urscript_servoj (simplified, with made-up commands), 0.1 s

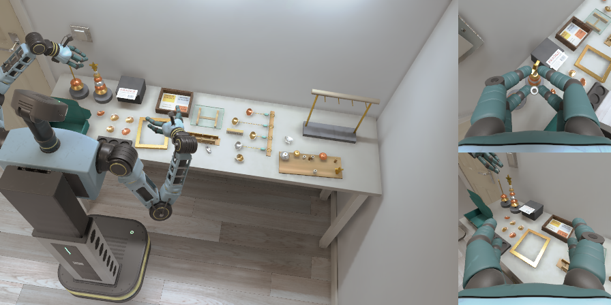R joints -16 23 69 144 -76 93 -116, 332 -331 273, 76 56 -34, 59 -81 0, 112, tips 19 -66 131, 19 66 131, -19 66 131, -19 -66 131. L joints 73 37 -47 97 77 -82 92, 576 88 278, 44 -50 -75, -76 -66 0, 7, tips 19 12 131, 19 -12 131, -19 -13 131, -19 13 131. Torso joints 693. Base. Camera -640 -634 1608, 53 1 -85, 12 -99 6
right: servoj([-0.2750, 0.3949, 1.1963, 2.5063, -1.3282, 1.6160, -2.0252])
right: rq_move(0)
right: set_thumb([0.019, -0.066, 0.131])
right: set_index([0.019, 0.066, 0.131])
right: set_middle([-0.019, 0.066, 0.131])
right: set_ring([-0.019, -0.066, 0.131])
left: servoj([1.2656, 0.6441, -0.8142, 1.7014, 1.3367, -1.4232, 1.6104])
left: rq_move(238)
left: set_thumb([0.019, 0.012, 0.131])
left: set_index([0.019, -0.012, 0.131])
left: set_middle([-0.019, -0.013, 0.131])
left: set_ring([-0.019, 0.013, 0.131])
set_torso([0.693])
set_base([0.000, 0.000, 0.0000])

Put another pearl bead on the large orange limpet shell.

right: servoj([-0.2752, 0.3951, 1.1960, 2.5066, -1.3293, 1.6157, -2.0248])
left: servoj([1.2125, 0.7186, -0.7734, 1.5922, 1.3888, -1.3910, 1.4181])
left: rq_move(239)
left: set_middle([-0.019, -0.002, 0.127])
left: set_ring([-0.019, 0.002, 0.127])
